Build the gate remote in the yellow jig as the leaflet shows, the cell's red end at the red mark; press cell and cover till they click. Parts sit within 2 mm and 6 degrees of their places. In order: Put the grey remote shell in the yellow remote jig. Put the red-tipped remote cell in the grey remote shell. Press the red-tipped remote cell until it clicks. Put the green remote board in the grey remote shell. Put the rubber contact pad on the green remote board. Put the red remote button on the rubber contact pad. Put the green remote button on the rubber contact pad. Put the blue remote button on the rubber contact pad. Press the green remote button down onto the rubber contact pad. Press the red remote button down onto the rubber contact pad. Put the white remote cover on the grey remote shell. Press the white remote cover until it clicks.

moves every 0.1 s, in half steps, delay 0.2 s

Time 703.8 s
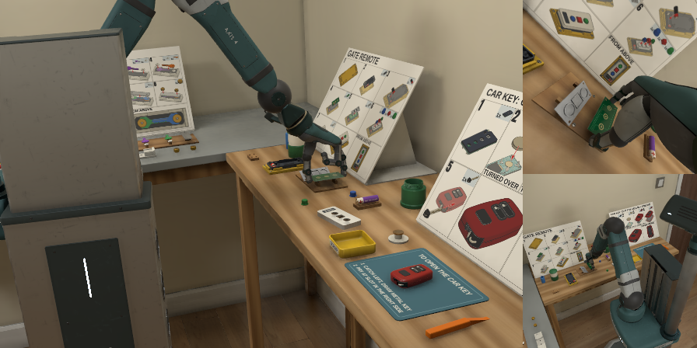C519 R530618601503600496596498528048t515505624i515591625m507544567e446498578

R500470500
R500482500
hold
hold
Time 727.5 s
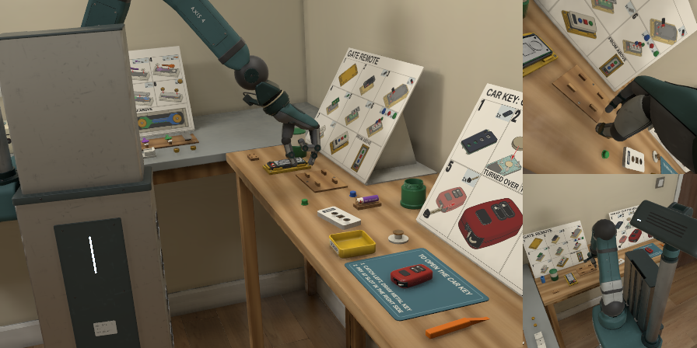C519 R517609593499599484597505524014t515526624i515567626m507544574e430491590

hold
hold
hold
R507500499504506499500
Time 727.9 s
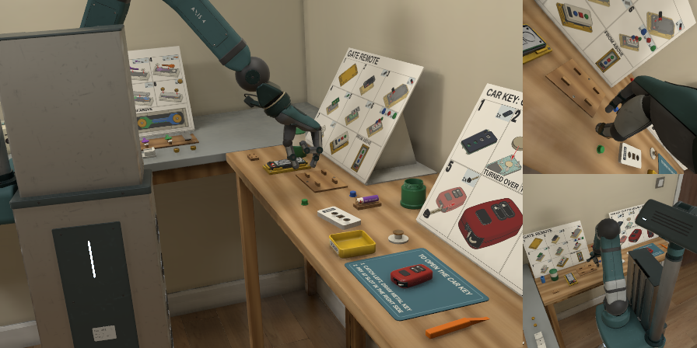C519 R518609592499599483597505524014t515526624i515567626m507544574e431491588

R514500498507512496500
R523502496510518497500
R527502495515522495500
R532500494516526494500
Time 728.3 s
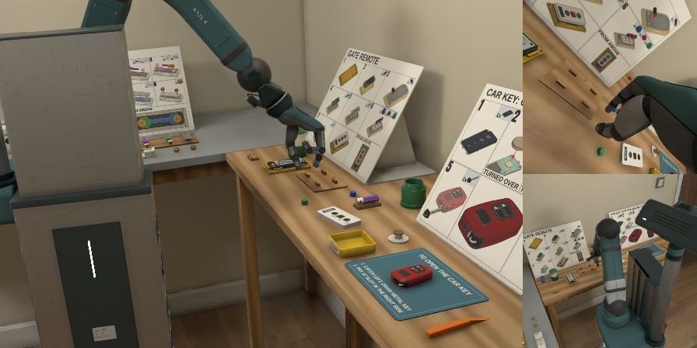C519 R521609591499599489599502516014t515526624i515567626m507544574e432492588

R534500494518528493500
R536502493519528492500
R538504492520528493500
R538502492522528492500
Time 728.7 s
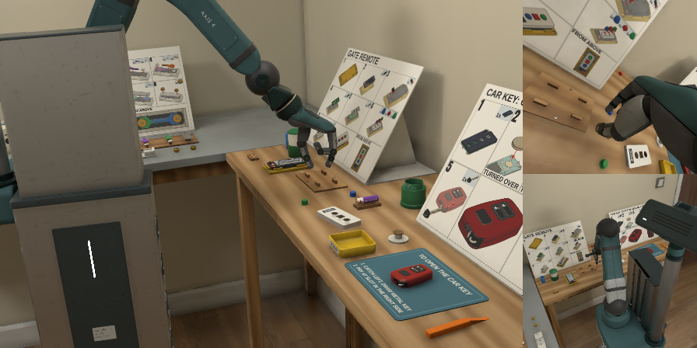C519 R528610591503600502600497496014t515526624i515567626m507544574e437494587

R536502493522528492500
R536502493522528492500
R536504490522526492500
R538502492521526490500
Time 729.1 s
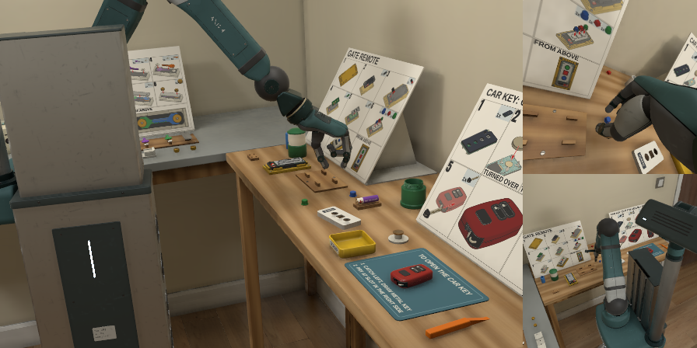C519 R537610590511598518596494474014t515526624i515567626m507544574e442497586

R538504492522526492500
R545504491523526490500
R553504491523524490500
R573502493519520492500
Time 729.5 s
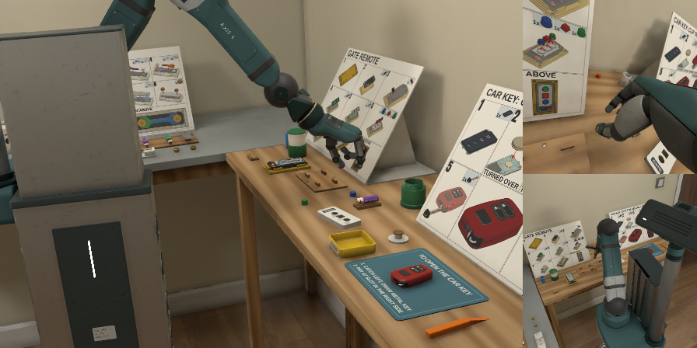C519 R546611589522593531589495454014t515526624i515567626m507544574e448501585

R590502494516516494500
R601502495
R602500497
R599498499
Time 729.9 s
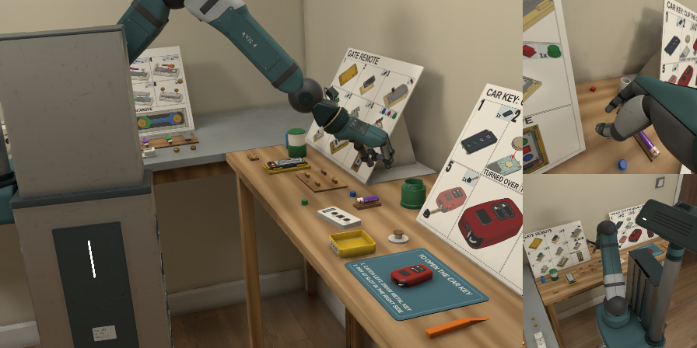C519 R565611588529588538582498443014t515526624i515567626m507544574e458510585

R594500499
R580506498
R564512498
R538522499
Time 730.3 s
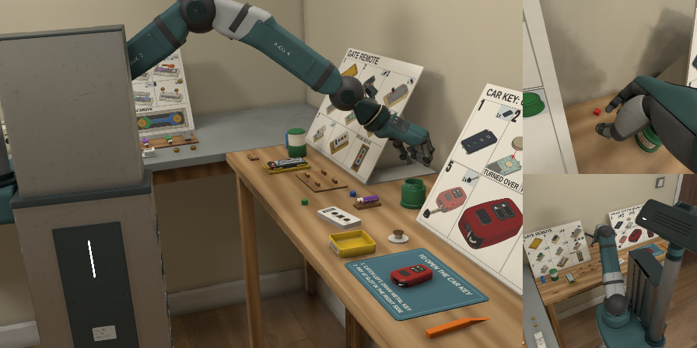C519 R585612588529588539582498443014t515526624i515567626m507544574e469523585

R516528500
R503518500
R500506500
R500500500499500498500
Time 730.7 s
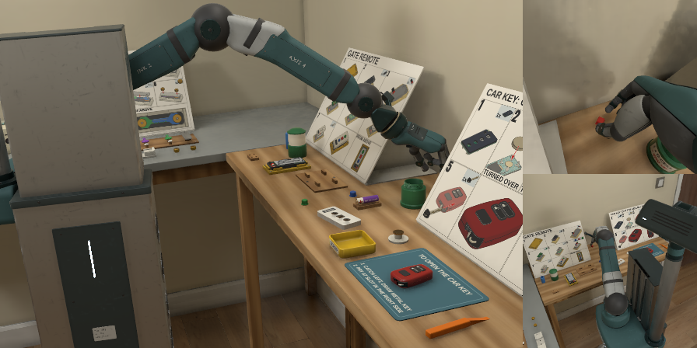C519 R591616588529588539583497444014t515526624i515567626m507544574e473530584

hold
R502502499
R510510499
R518520500498498501500
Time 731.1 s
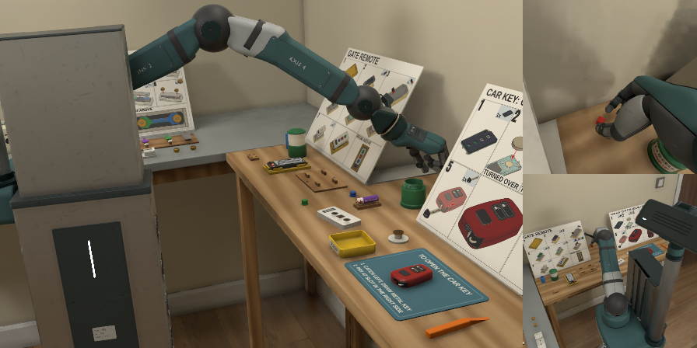C519 R591617588530588538583497444014t515526624i515567626m507544574e473530584

R516528500
R510526499
R504520499
R500516500
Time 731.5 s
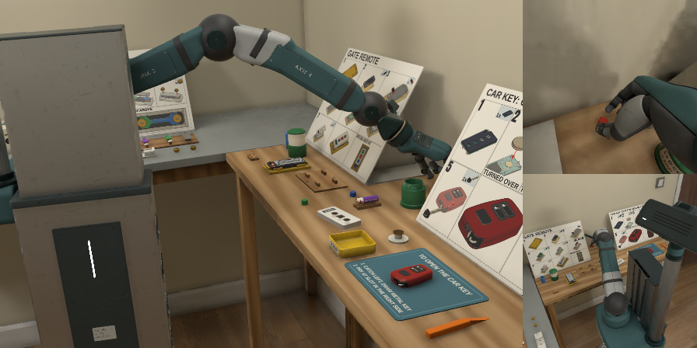C519 R594622588529588538583497445014t515526624i515567626m507544574e476536584

R499510498
hold
R500502500
Rt499504500i500494500
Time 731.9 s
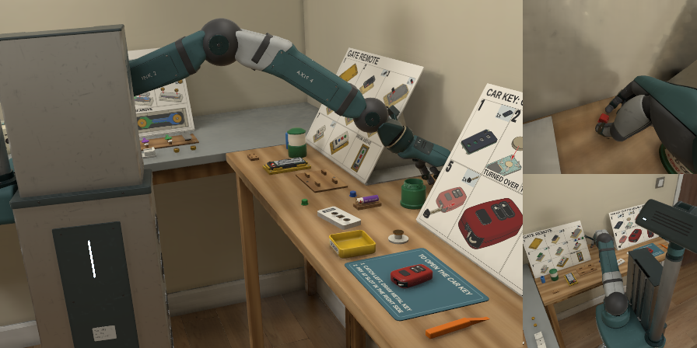C519 R594624587529588538583497444014t516526624i515567626m507544574e476537584

hold
Rt499504500i500494500
Rt499504500i501493500
Rt499504500i501494500
Rt499504500i501493500
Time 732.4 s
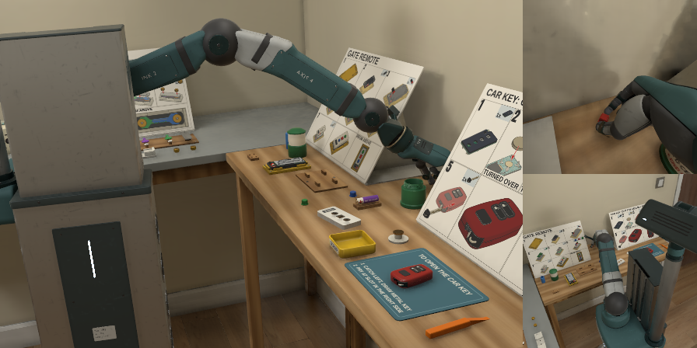C519 R594624588529588538583497444008t516529624i515561626m507544574e476537584

Rt499502500i501494500
Rt500504499i501495498
Rt500506498i501494497m500500497
Rt500508498i501494497
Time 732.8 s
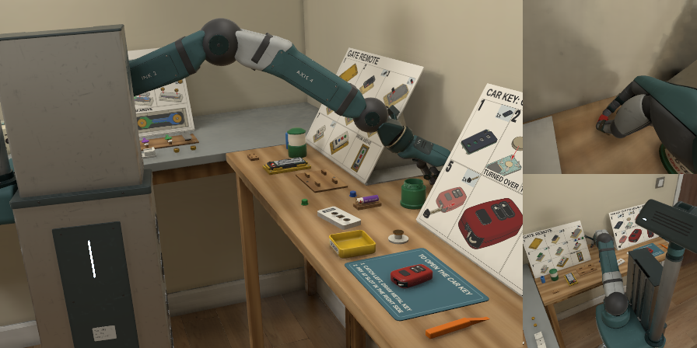C519 R594624588529588538583497444005t516531625i516557627m507544574e476537584

Rt500509498i501493498m500500497
Rm500500497
hold
R502498499i501492498m500500497
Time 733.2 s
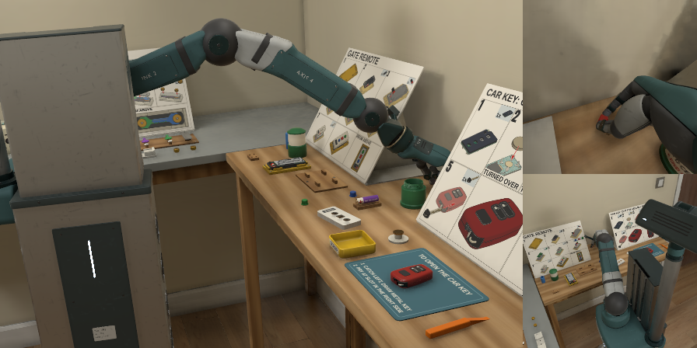C519 R594624588529588538583497444004t516531625i516556626m507544571e476537584

R502484499
R499466498t500507499m500500498
R489448499t500506499i501493498
R476444500
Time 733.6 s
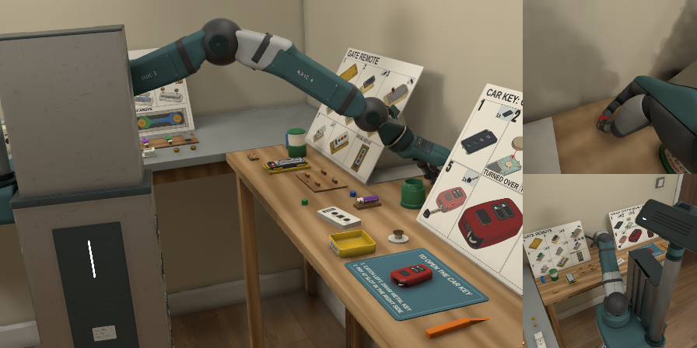C519 R594622587529588538583497444003t516532625i516556626m507544568e476535584

R450458500m500500501
R422476501
R406488501
R403498501
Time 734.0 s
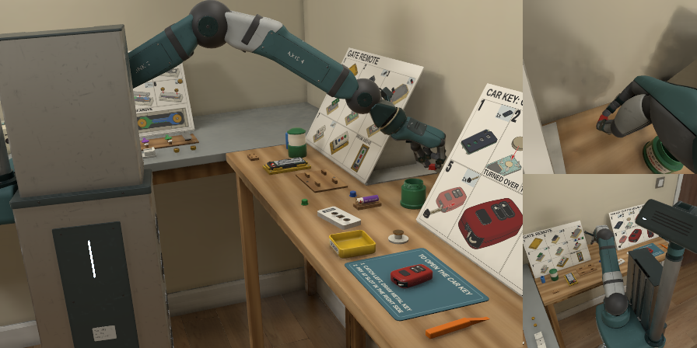C519 R588612587529588538583496444004t515531625i516556626m507544567e471525584

R409502502
R416502501500500503500
R428500502t501508498i501493498
R439500502i501492498m500500499
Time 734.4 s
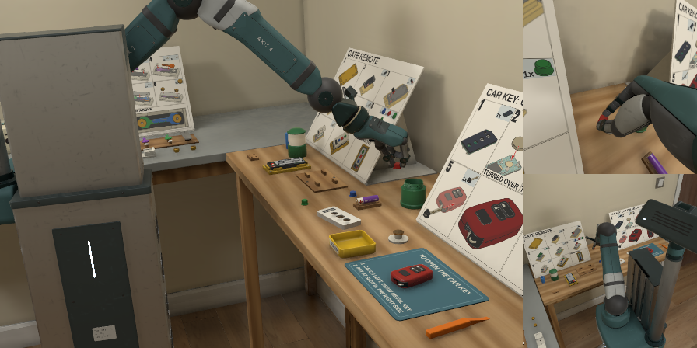C519 R568611587530588537583496444004t515531625i516556626m507544568e459511585

R452502502500500500500
R464502502t501507498i501493498
R482500500
R494500500
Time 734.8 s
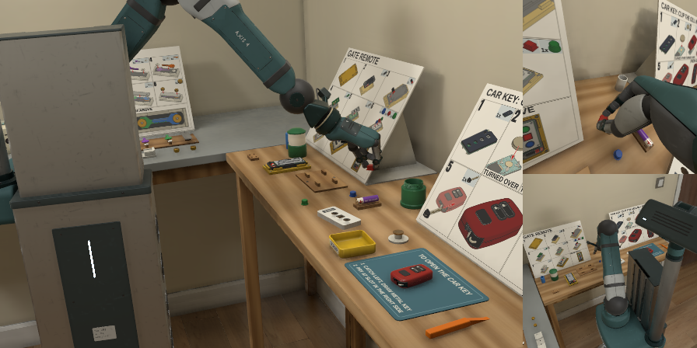C519 R554611587530588537583496444004t515531625i516556627m507544567e452504585

Rm500500501
hold
B499500500
B494500500
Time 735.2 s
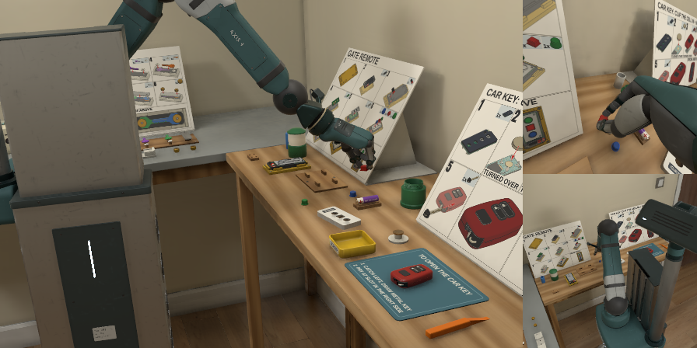C519 R552611587529588537583496444004t516531625i516556627m507544567e451503585

B483500500
B471500500
B461500500
B452500500
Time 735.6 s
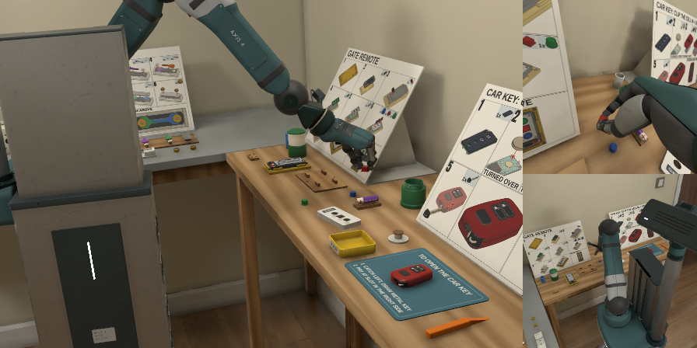C519 R552611585529588537583496444004t516531625i516556627m507544568e451503581

B444500500
B439500500
B436500500
B436500500
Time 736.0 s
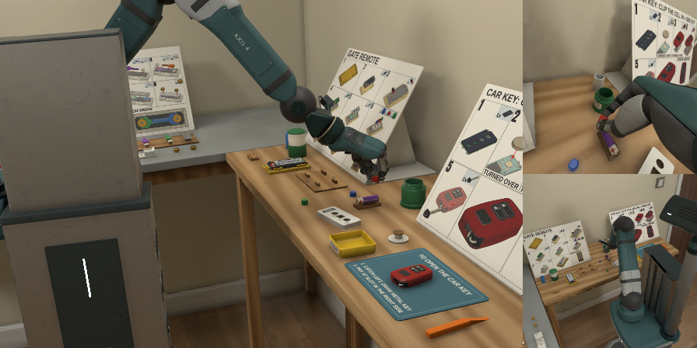C519 R556611561529588537583496444004t516531625i516556627m507544568e455503554

B438500500
B441500500
B447500500
B456500500
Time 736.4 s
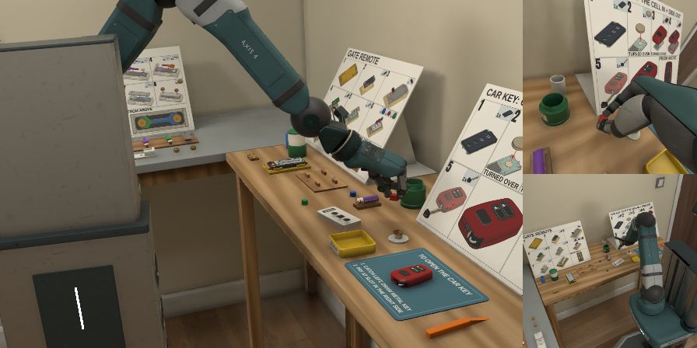C519 R560611533529588537583496444004t516531625i516556627m507544568e459503527

B466500500
B477500501
B489500500
hold
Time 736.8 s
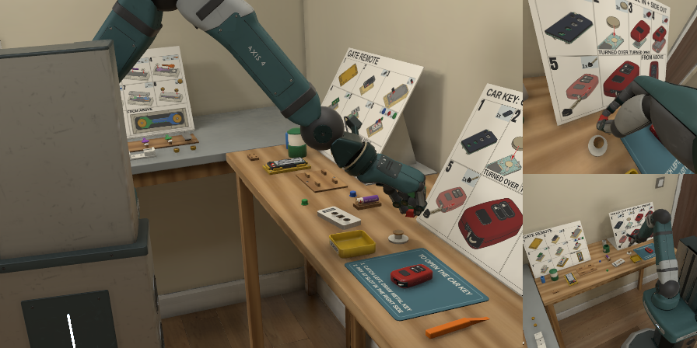C519 R563611517529588537583496444004t516531625i516556627m507544568e461503514

hold
hold
hold
hold
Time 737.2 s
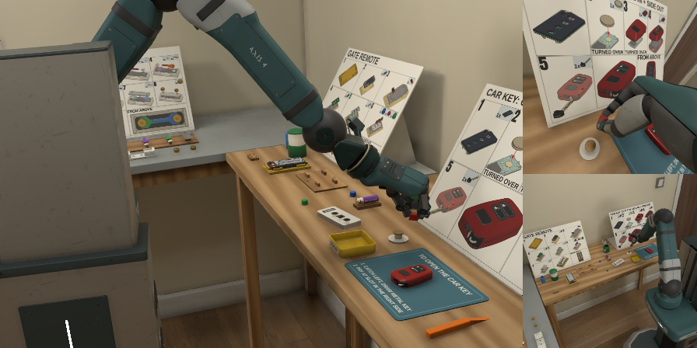C519 R563611514529588537583496444004t516531625i516556627m507544568e462503511

R500482503
R501464510500498500500
R500468537500492500500
R500482568500488500500
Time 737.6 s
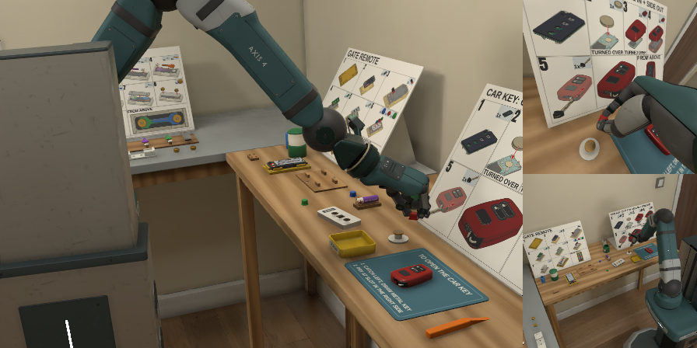C519 R563608514529588537583496444004t516531625i516556627m507544568e460501512

R500494589500484500500
R497498600500482500500
R492500607500480500500
R487500608501480502500
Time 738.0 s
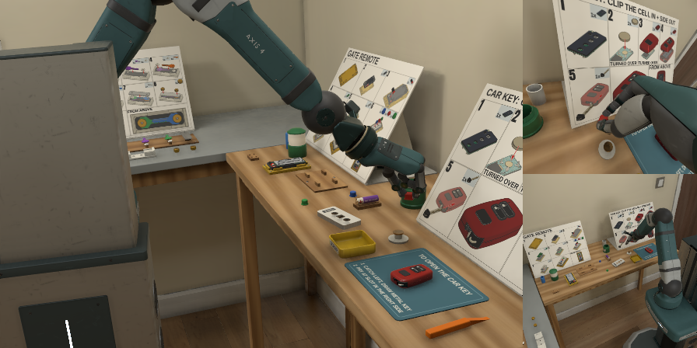C519 R563605530526588540588496453004t516531625i516556627m507544568e459501517

R485500608501480502500
R482500608502480499500t502507498
R476500607502480499500t502508498i501492497m500500499
R472498606501480502500
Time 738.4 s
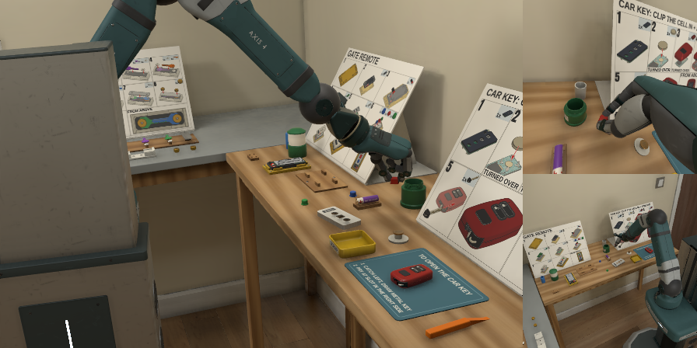C519 R560605552519588543594496466004t516531625i516556627m507544568e458501525

R469498605501480502500
R465500604502482499500m500500499
R459500603502482499500
R455500602501480502500
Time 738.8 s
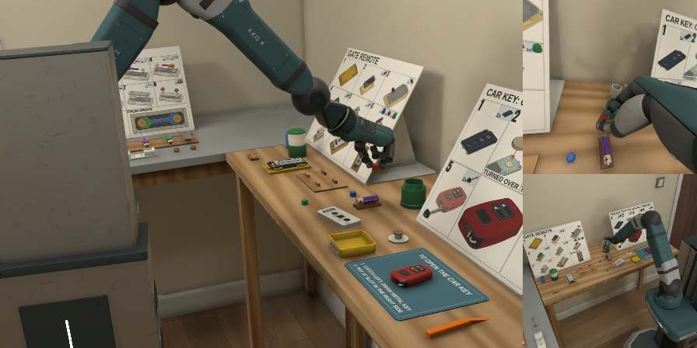C519 R554605575512588546598496480004t517531625i516556626m507544567e457502532

R453500598501480502500
R450500595500480500500
R446500597500480500500
R443500593501482502500
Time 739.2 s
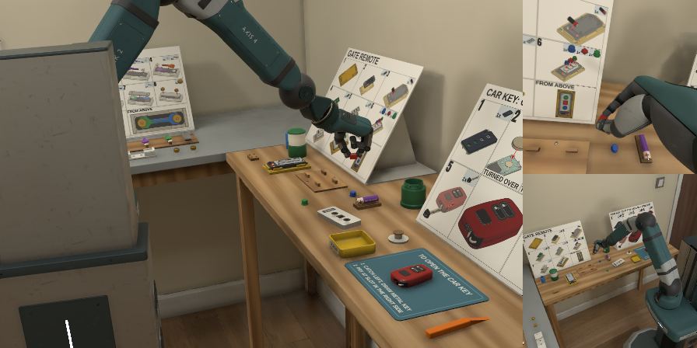C519 R544605596505588547600497495004t517531625i516556626m507544567e454502540

R441500590501482502500
R436500589502480499500
R433500584502480499500
R430500581501482502500
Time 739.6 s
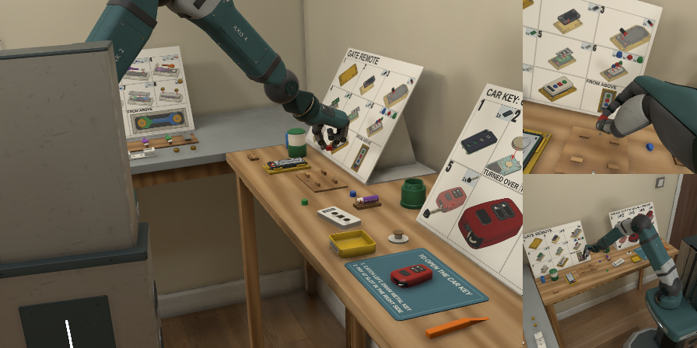C519 R531605616498588547600497509004t517531625i516556626m507544567e451503546

R435500574501484502500
R440504565500486500500
R451520550500488500500t500507498i501493498
R465536536500492500500i501494498
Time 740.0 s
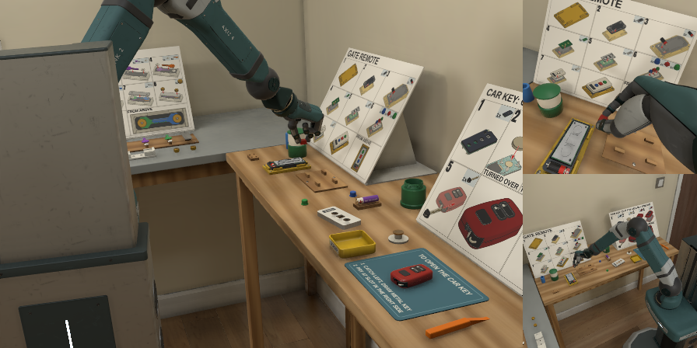C519 R517605632492588547597497522004t517531625i516556626m507544567e447503552

R480544520m500500501
R492542507
R497536500500500500500
R500526500
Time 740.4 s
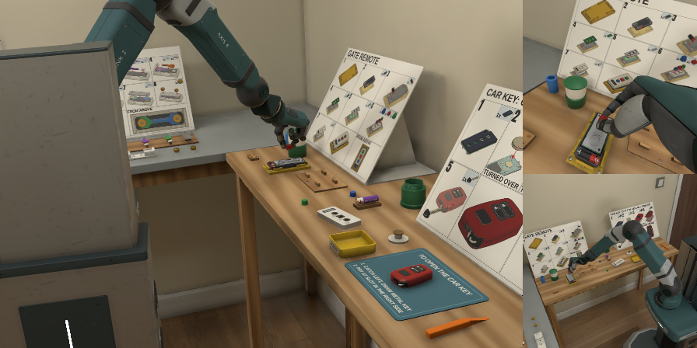C519 R511612638489588546596497528004t516531625i516556626m507544567e447506556

R500514500
hold
hold
R500502500
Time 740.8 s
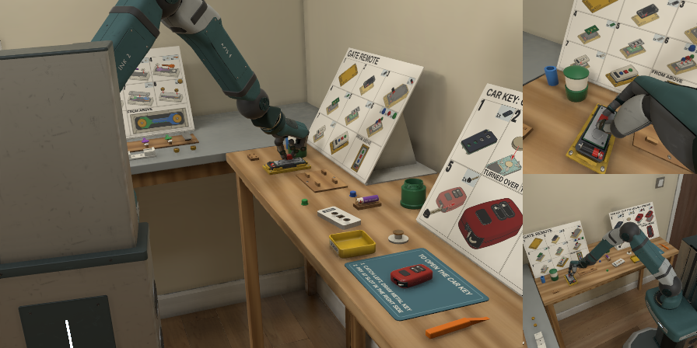C519 R511618638489588546596497528004t516532625i516556626m507544567e449509559

R500504500
R499506498
R499506498
hold
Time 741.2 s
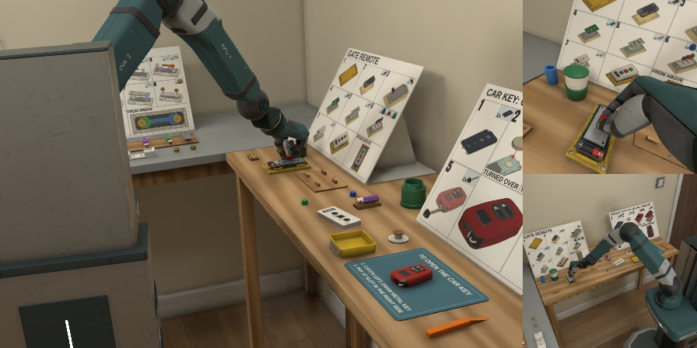C519 R511618638489588547596497528004t516532625i516556626m507544567e450510559

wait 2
Rt500503499i500497499
Rt499500500i500499500
Rt500498500i500502500
Rt500496500i499504500
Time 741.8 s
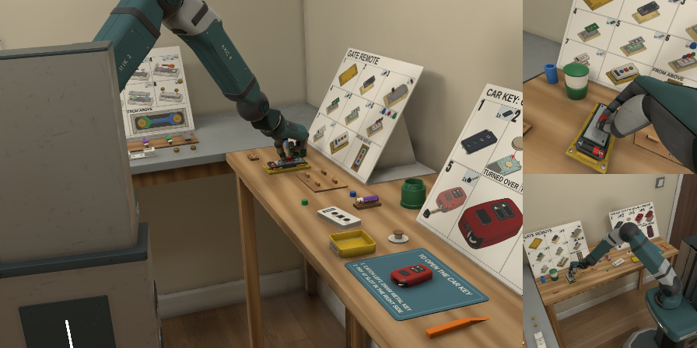C519 R511619638489588547596497528004t516531625i516557626m507544568e450510559

Rt500494500i499510499m500500502
Ri499509499m500499503
Rt499500500i499505499m500499504
Rt499503500i500501500m500499503
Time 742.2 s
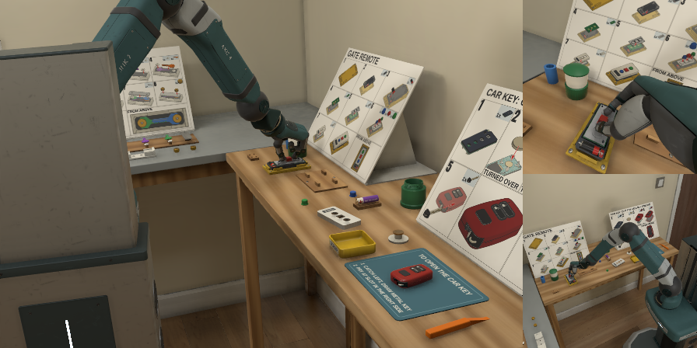C519 R511619638489588547596497528012t516527625i515562626m507544569e450510559

R500494500
R500486500m499500502
R500478497i500499500
R502472496
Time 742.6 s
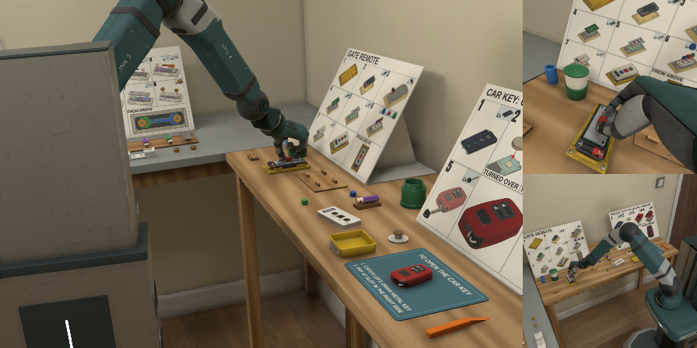C519 R511618638489588547596497528011t515528625i515566626m507542572e450510559

R503472492500502500500t500498500i500502500m500501501
R502478487m500501501
R502484490500502500500
hold
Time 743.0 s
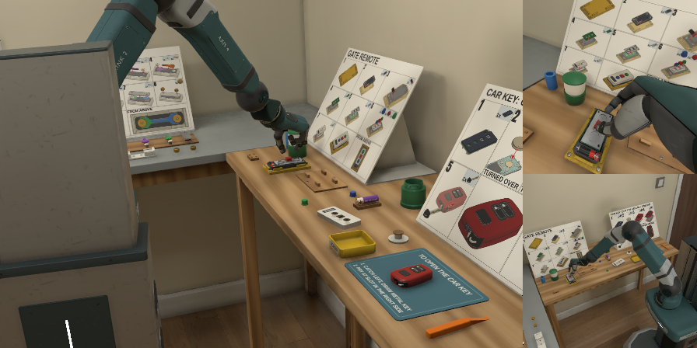C519 R511612636490588547596497527013t515527625i515567626m506543574e447506556

R502500499
hold
hold
R504498486496498495500
R508498472492494491500
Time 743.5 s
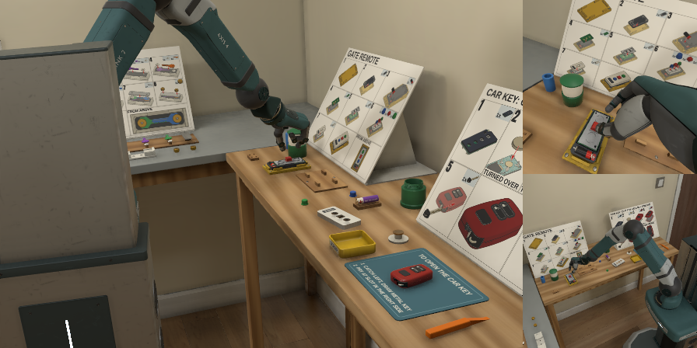C519 R512611636490588547596497526014t515527625i515567626m506543574e447505555

R510498460488490489500
R511498451485488486500
R513500441481486484500
R515498434479484481500
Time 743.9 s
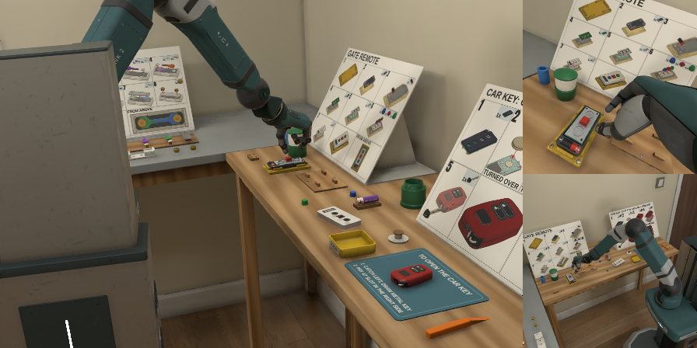C519 R513611629494591540594493532014t515527625i515567626m506543574e447504553

R512498431477484483500
R510498431477484483500
R507500431477482483500
R507500431477482483500
